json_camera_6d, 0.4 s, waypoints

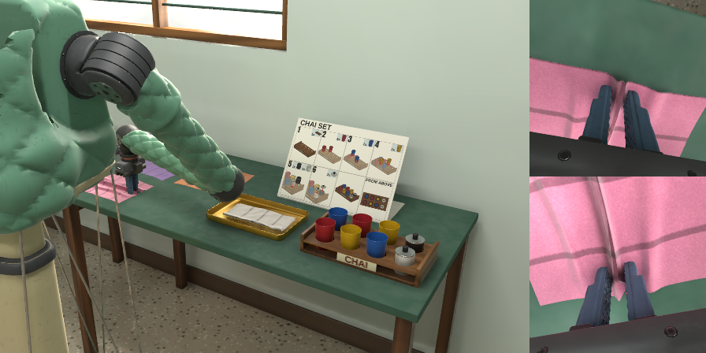R -491 49 2026, -1 92 39, 52 -33 79, 15. L -647 11 2114, 0 92 39, 51 -33 79, 15. Base. Camera 1626, 1 -92 -39
{"right": {"position": [-0.491, 0.049, 2.026], "rotation": [-0.856, -0.208, 0.474, 0.518, -0.328, 0.790], "gripper": 0.015}, "left": {"position": [-0.647, 0.011, 2.114], "rotation": [-0.858, -0.203, 0.471, 0.513, -0.332, 0.791], "gripper": 0.015}, "base": [0.000, 0.000, 0.000]}

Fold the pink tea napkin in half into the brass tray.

{"right": {"position": [-0.491, 0.052, 2.026], "rotation": [-0.855, -0.207, 0.475, 0.518, -0.327, 0.791], "gripper": 0.030}, "left": {"position": [-0.648, 0.013, 2.115], "rotation": [-0.858, -0.203, 0.471, 0.513, -0.326, 0.794], "gripper": 0.030}, "base": [0.000, 0.000, 0.000]}
